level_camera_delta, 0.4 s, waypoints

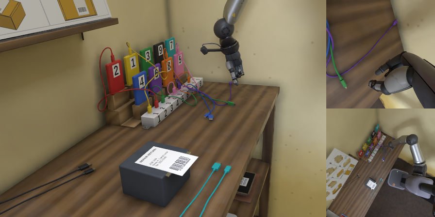R 242 347 1057, 11 88 -46, 38 39 84, 7, tips 13 25 105, 13 53 106, 5 37 63, -8 34 56. Base. Camera 419, -3 38 93, 100 8 0

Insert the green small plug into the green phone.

R477506472513508444500t500500500i500500500m500500500r500500500 B500500500
